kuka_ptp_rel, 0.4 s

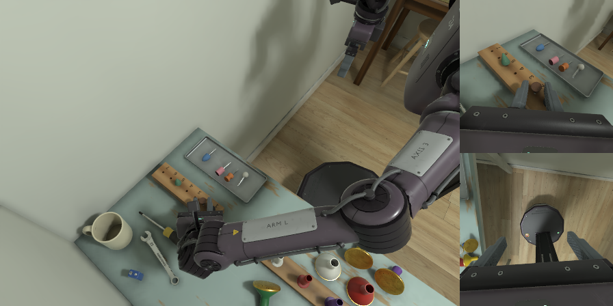R joints 143 8 -104 118 -56 43 -153, 304 46 1092, 0 0 -100, 0 -100 0, 110. L joints 73 73 -106 50 -32 68 -146, 506 519 872, 41 -71 -57, -87 -50 0, 28. Torso joints 724. Camera 313 743 1611, 23 -46 -85, -89 -46 1

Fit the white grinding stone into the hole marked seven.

R: PTP_REL {A1 0.02, A2 0.09, A3 0.03, A4 0.10, A5 -0.01, A6 -0.01, A7 0.03}
L: PTP_REL {A1 12.70, A2 6.21, A3 -6.16, A4 12.22, A5 -9.21, A6 -12.13, A7 -6.73}
